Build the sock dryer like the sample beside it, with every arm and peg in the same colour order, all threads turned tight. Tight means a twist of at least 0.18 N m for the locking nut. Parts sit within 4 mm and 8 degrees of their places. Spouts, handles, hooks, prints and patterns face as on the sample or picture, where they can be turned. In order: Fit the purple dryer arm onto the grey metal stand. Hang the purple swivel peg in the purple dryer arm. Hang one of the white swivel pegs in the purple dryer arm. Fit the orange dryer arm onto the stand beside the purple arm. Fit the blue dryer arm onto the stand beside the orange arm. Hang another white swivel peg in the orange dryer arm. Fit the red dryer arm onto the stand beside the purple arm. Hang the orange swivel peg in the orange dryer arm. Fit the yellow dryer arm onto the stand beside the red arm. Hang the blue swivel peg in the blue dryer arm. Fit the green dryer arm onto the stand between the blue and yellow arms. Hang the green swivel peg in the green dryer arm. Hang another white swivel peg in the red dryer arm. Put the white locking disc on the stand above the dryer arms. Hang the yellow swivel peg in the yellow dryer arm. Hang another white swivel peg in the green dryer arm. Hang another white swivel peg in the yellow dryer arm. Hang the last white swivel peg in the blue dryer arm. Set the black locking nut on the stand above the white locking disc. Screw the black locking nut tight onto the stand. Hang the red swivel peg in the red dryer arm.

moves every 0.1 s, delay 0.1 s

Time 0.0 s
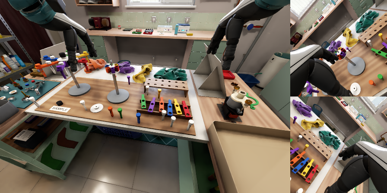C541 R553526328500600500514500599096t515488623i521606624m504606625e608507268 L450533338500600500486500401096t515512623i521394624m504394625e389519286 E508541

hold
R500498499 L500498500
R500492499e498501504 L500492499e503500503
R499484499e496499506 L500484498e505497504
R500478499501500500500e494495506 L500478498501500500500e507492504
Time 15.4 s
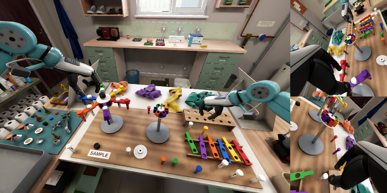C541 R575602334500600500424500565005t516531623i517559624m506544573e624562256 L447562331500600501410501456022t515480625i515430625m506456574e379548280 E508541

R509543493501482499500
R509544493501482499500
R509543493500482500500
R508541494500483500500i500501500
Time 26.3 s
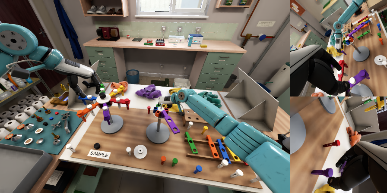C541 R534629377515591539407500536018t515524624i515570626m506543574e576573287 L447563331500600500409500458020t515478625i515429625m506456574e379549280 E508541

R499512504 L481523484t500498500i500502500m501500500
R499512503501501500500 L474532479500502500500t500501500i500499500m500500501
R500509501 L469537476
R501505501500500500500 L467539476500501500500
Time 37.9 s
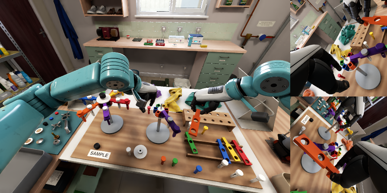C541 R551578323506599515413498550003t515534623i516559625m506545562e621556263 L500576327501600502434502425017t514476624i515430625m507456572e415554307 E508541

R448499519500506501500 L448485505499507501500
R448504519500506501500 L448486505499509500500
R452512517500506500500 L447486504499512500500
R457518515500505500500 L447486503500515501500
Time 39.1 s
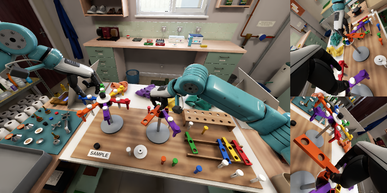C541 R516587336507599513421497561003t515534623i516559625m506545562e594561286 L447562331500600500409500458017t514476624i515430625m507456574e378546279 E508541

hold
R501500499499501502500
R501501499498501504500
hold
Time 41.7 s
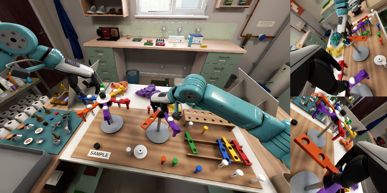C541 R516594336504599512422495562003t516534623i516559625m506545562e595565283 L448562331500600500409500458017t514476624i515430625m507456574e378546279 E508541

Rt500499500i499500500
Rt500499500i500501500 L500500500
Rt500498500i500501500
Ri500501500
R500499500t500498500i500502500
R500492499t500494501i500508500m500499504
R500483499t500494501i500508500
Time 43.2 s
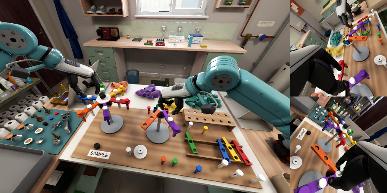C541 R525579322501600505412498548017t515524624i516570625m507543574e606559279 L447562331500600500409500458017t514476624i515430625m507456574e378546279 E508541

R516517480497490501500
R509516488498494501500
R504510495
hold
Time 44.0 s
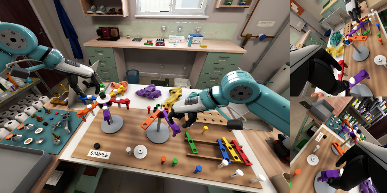C541 R533586312498600501406498534017t515524624i516570625m507543574e614563270 L448563331500600500409500458017t514476624i515430625m507456574e378546279 E508541

R500515499 L522527484500503500500
R500511499 L528533480500505500500
R500507500 L531537479500505500500
R500504500t500502500i499499500 L531538479500505500500e505513504
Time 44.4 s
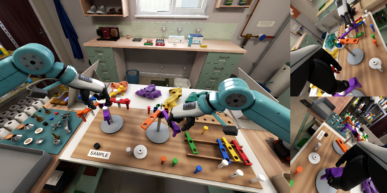C541 R533591312499600502406499534017t515524624i516570625m507543574e614565268 L458575323500600500407500463017t514476624i515430625m507456574e379549279 E508541

Ri500499500 L529540481500504499500
Rt501508499i501493499m500500498 L526543483500503499500
Rt500503500i500497500m500501500 L523546485
Rt499503500i499497500m500500501 L521548488500500500500
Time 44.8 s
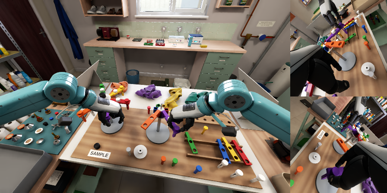C541 R533592312499600502406499534011t516529624i516566625m507543573e614565268 L470593316500600500405500468017t514476624i515430625m507456574e382556281 E508541

Rt499502501i499498501 L518549490500497500500
Ri500497500 L515550490500494500500
Rt500504500i500495500 L512549489500491500500
R500500500500499500500t501504499i501496499 L510546490501490500500
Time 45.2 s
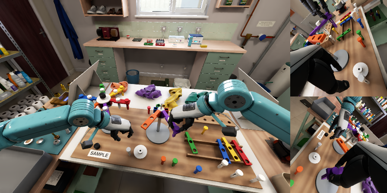C541 R533592312499600502406499534009t515530625i515565625m507543574e614565268 L477614311500600499407499463017t514476624i515430625m507456574e386567281 E508541

R500500500500498500500t501512496i502488496m500500498 L507538493501493500500
R500499500500497500500t502520493i503481493m500500497 L504527496500496500500
R500499501500496500500t502522492i503479492m500500497 L501514498
R500500501500495500500m500500497 L500505500
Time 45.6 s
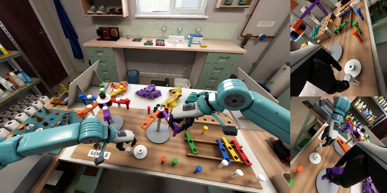C541 R533592312499600502405499531006t515532624i515563625m507543572e614565268 L480628308500600499411499454017t514476624i515430625m507456574e389577277 E508541

R500501500499495500500m500500497
R500501500499495500500m500500497
R500500500500496500500m500500497 L500499500
R500500501500496500500t501516495i502484495
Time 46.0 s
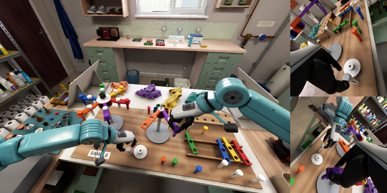C541 R533592312499600501403499524006t515532624i515563625m507543568e613565269 L480629308500600499411499454017t514476624i515430625m507456574e389577277 E508541

Rt500505499i501495499m500500501
R500500500t500499500i500501500
Rt500499500i500501500
Rt500499500i500502500
Rt500498500i500502500
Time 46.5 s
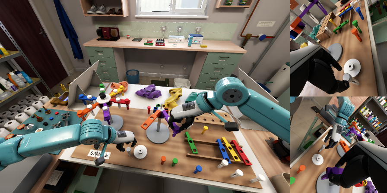C541 R533592312499600501402499521009t515530624i515565625m507543569e613565270 L480629308500600500411500454017t514476624i515430625m507456574e389577277 E508541

Rt500494500i500505500m500500501
Rt500494500i500504500m500500502
Ri500502500
Rm499500502
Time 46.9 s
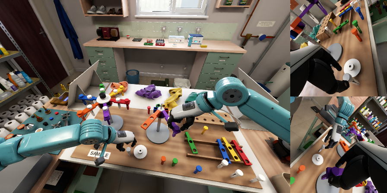C541 R533592312499600501402499521016t515526624i515569625m507543570e613565270 L480629308500600500411500454017t514476624i515430625m507456574e389577277 E508541

Rm499500502
Rm500500502
R500498500t500503500i500498500m500500503
R500490500i500497499m500500502
R503482500t501510498i501490498m500500499
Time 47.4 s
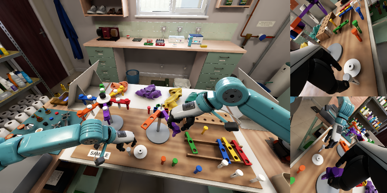C541 R533592312499600501402499521017t515524624i515569625m506543573e613565270 L480629308500600500411499454017t514476624i515430625m507456574e389577277 E508541

R517483501501499500500t500501500i500499500m500501500
R534489503501498500500t501508498i501494499m500500499
R547498505502498500500t499497501i499503501m500500501
R552506505502498499500m500500501
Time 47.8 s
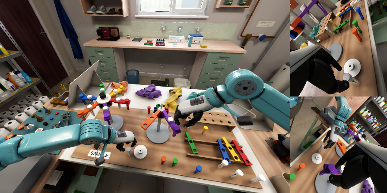C541 R540585313499600502402498520008t516531624i516564624m506544573e616562267 L480629308500600500411500454017t514476624i515430625m507456574e389577277 E508541

R553512506503497499500
R553516507503497499500t500498500e518495472
R551521508503497499500
R549526508503496498500
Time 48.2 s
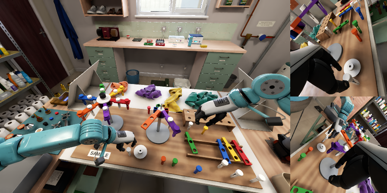C541 R562589316499600506401498516012t515528624i515566625m506543574e625560255 L480629308500600500411500454017t514476624i515430625m507456574e389577277 E508541

R545531509503495498500
R541536509503495498500
R537540509504496498500
R534543508504497498500
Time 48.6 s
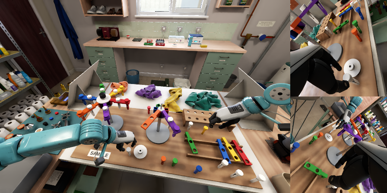C541 R582602319500599510400499509012t515527624i515566625m506543574e627562249 L480629308500600500411500454017t514476624i515430625m507456574e389577277 E508541

R533544506504499499500
R532545505504501499500
R531544503504503499500
R528542501504504499500
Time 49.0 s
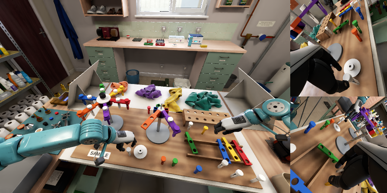C541 R596621322501599516400500508012t515527624i515566625m506543574e626567247 L480629308500600500411500454017t514476624i515430625m507456574e389577277 E508541

R520535501503504499500e497508498
R511526501502503499500
R505514501
hold
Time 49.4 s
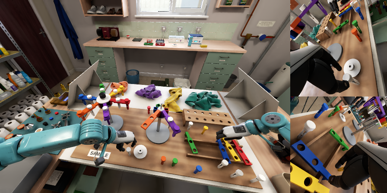C541 R605636323503598520401500513012t515527624i515566625m506543574e624571246 L480629308500600500411499454017t514476624i515430625m507456574e389577277 E508541

hold
hold
hold
R500506502
R500512502
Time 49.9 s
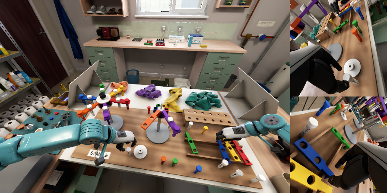C541 R606637323503598520401500513012t515527624i515566625m506543574e624572246 L480629308500600500411500454017t514476624i515430625m507456574e389577277 E508541

R500514502
R500512501
R500508501
hold
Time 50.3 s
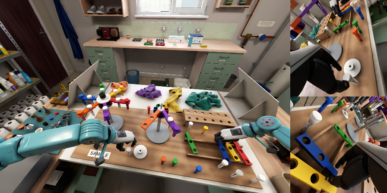C541 R606642324503598520401500513012t515527624i515566625m506543574e622574248 L480629308500600500411499454017t514476624i515430625m507456574e389577277 E508541

R500500500
Rt500502500i500498500
Rt500505500i500496500
Ri500495500
Rt500504500i500495500
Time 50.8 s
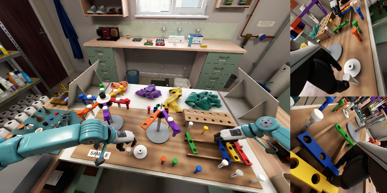C541 R606643324503598520401500513010t515529624i515565625m506543574e622574248 L480629308500600500411500454017t514476624i515430625m507456574e389577277 E508541

Rt500504500i501495500
Ri501495500
Rt500506498i501493498m500500499
Rt501514495i502485494m500500497
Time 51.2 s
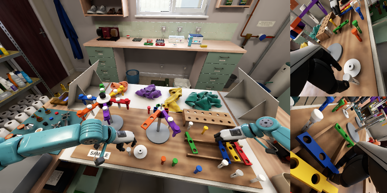C541 R606643324503598520401500513004t515533625i516561626m506543574e622574248 L480629308500600500411500454017t514476624i515430625m507456574e389577277 E508541

R500499500t502521492i503479491
R499490500500501501500m500500497
R498480501500503501500t503521492i504480492m500500497
R493477503500509501500m500500497
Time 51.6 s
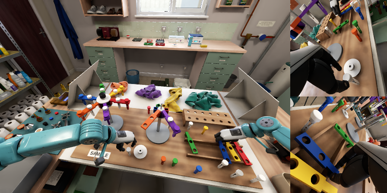C541 R606642324503598520401500513002t515534624i516559625m506544571e622574248 L480629308500600500411499454017t514476624i515430625m507456574e389577277 E508541

R489478504500515502500m500500497
R486480504500518504500
R485481505500518504500i501479491m500500497
R484482506500518503500
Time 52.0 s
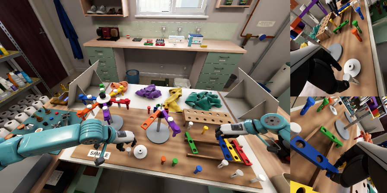C541 R602632325504598519405497532002t515535624i519559626m506544567e626570243 L480629308500600500411500454017t514476624i515430625m507456574e389577277 E508541

R484482506500519503500m500500497
R484482506499519503500t506519493i496479490
R484482507499519503500t508519493i495479490m500501498
R483482507500519503500t510519493
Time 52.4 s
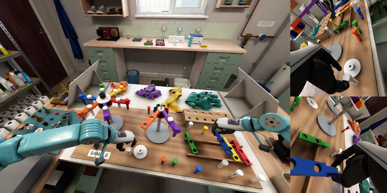C541 R595624328505598518418494556000t512536623i525558625m507544564e629567240 L480629308500600500411499454017t514476624i515430625m507456574e389577277 E508541

R483480508500519503500
R482478508500519503500
R480477509499519503500t510520493i496478490e498498510
R478472511499520502500t510520492
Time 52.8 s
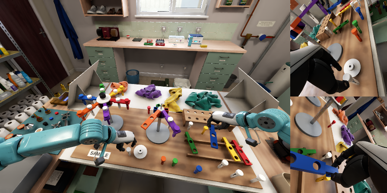C541 R588616331506599516436491577001t513535623i524558625m506545563e629565240 L480629308500600500411499454017t514476624i515430625m507456574e389577277 E508541

R477467513499520502500
R474461515499518501500t508521492i500479491
R471458516499516501500
R468457517498513500500t502522492i499479490
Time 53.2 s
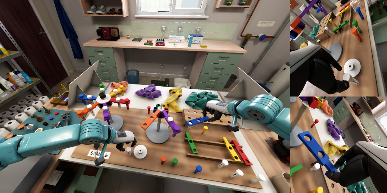C541 R578602336508599513460491591003t521534624i521559626m506545563e625566250 L480629308500600500411499454017t514476624i515430625m507456574e389577277 E508541

R465459515498510499500i495477489
R461463513498508499500
R457467510498508499500
R453472507498509499500t505522491i498479490
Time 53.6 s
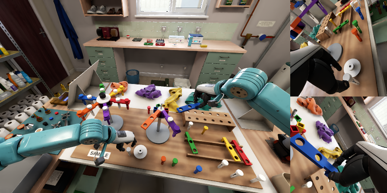C541 R563585342510599509476494597003t520533624i522558626m506545563e614564268 L480629308500600500411499454017t514476624i515430625m507456574e389577277 E508541

R450477505498510499500
R447483503499511499500e453485536
R445488501499512499500t504522492i495477489
R445496499500512499500
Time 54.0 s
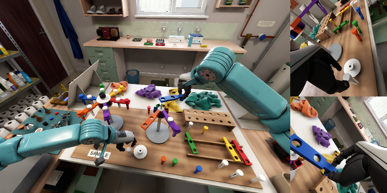C541 R542575345512599504490497599002t520534624i527558625m506545563e596559285 L480629308500600500411499454017t514476624i515430625m507456574e389577277 E508541

R446504498500512499500i497478490e452484520
R451516497500511499500i502482493e462480515
R461525497500509499500t497521492i503483493e470483510
R476529498500505500500e483492505
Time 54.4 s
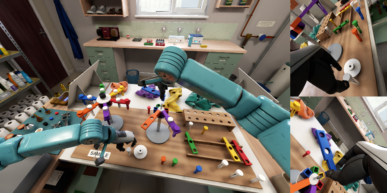C541 R519576344515599501508497600001t527535624i516558625m507545563e576552295 L480629308500600500411499454017t514476624i515430625m507456574e389577277 E508541

R490525500500502501500t495518493i504481492e495496501
R498516500500501501500e501499500
Rt494518493
Ri502479491
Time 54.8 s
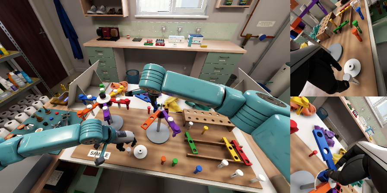C541 R513587343515599501513497599002t525535624i518559626m507545563e571550296 L480629308500600500411500454017t514476624i515430625m507456574e389577277 E508541

hold
Ri498477490
R501500500500497500500t504520492i494477489
R501500500500494501500t509520492
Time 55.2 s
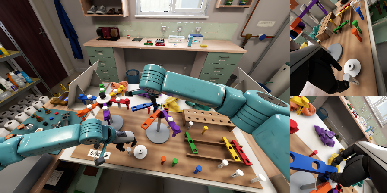C541 R513586343515599501513497599001t515535624i527557626m507545563e572550296 L480629308500600500411500454017t514476624i515430625m507456574e389577277 E508541

R502499499500493501500
R502499499500493501500i500479491
R501500500500492501500
R501500500500492501500t501521492i501480491
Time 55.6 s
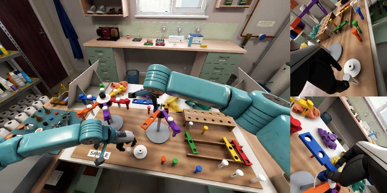C541 R513586343514599502504497600003t522534624i519558625m507545563e575550295 L480629308500600500411500454017t514476624i515430625m507456574e389577277 E508541

R502499500500493501500
R502499500500493501500
R501500499500493501500
R501500499500494501500t499521492i503481492
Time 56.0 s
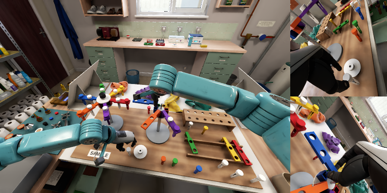C541 R514586343512599504493497600003t522534624i517558625m507545563e579551294 L480629308500600500411500454017t514476624i515430625m507456574e389577277 E508541

R501500500500496500500
hold
R500500500t498521492
hold
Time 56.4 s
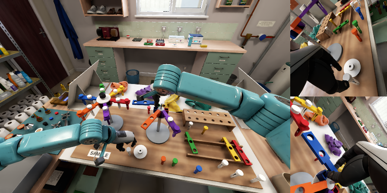C541 R514586343512599504486497599003t522534624i518558625m507545563e581551293 L480629308500600500411499454017t514476624i515430625m507456574e389577277 E508541

hold
R500500500500501501500
R500500501500503503500
R500501501500504503500i501479491
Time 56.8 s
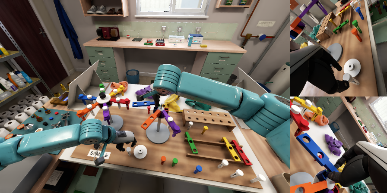C541 R514586343511599504487497599003t520534624i519559625m507545563e581551293 L480629308500600500411499454017t514476624i515430625m507456574e389577277 E508541

R500502501500503503500
R500501500500502502500
hold
R500500500
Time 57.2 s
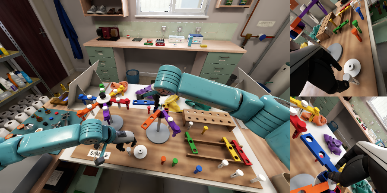C541 R514587343507600504492497600003t520534624i516559625m507545563e581552293 L480629308500600500411500454017t514476624i515430625m507456574e389577277 E508541

R500502500
R500503500t499521492i503480491
R500504500
R500505500
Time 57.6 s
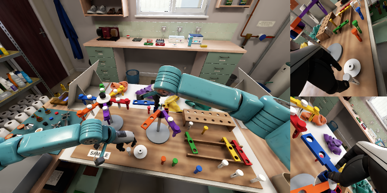C541 R514587343507600504492497600003t520534624i516559625m507545563e581553293 L480629308500600500411500454017t514476624i515430625m507456574e389577277 E508541

R500506500
R500506500
R501508500
R501510500t499520493
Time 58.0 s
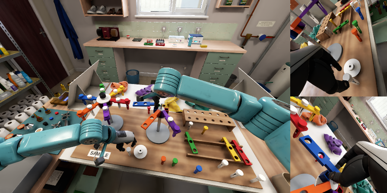C541 R514589343507600504492496600002t519534624i516559625m507545563e581554293 L480629308500600500411500454017t514476624i515430625m507456574e389577277 E508541

R502512500
R502500501
hold
hold
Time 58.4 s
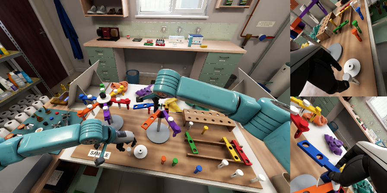C541 R514589343507600504492496600002t518534624i516559625m507545563e581554293 L480629308500600500411500454017t514476624i515430625m507456574e389577277 E508541

hold
hold
hold
R502497499t499520492i504479491
